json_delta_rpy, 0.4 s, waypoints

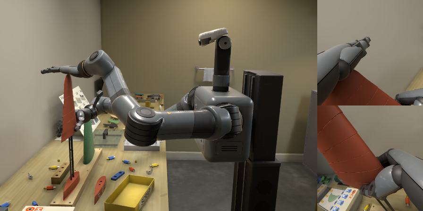R 631 -6 263, -4 92 -39, 100 6 5, 25, tips 20 28 125, 26 69 124, 6 69 123, -17 94 121. L 656 -50 411, 44 -25 -86, -75 43 -50, 28, tips 58 -103 74, 33 -143 97, 6 -153 101, -22 -144 97. Base. Camera 362 1148 610, -6 -98 -21, -100 6 2

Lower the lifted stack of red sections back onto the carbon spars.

{"right": {"position": {"x": -1.0, "y": 0.0, "z": 0.0}, "grip": 0.11, "thumb": {"thumb_x": 2.6, "thumb_y": 22.6, "thumb_z": -7.1}, "index": {"index_x": -0.9, "index_y": -10.3, "index_z": -2.5}, "middle": {"middle_x": 0.0, "middle_y": -9.7, "middle_z": -3.5}, "ring": {"ring_x": -0.4, "ring_y": 0.2, "ring_z": 0.0}}, "left": {"position": {"x": 0.0, "y": -0.2, "z": -11.8}, "thumb": {"thumb_x": -0.2, "thumb_y": -0.1, "thumb_z": 0.0}, "index": {"index_x": 0.0, "index_y": -0.1, "index_z": -0.1}, "ring": {"ring_x": 0.3, "ring_y": 0.5, "ring_z": 0.3}}}
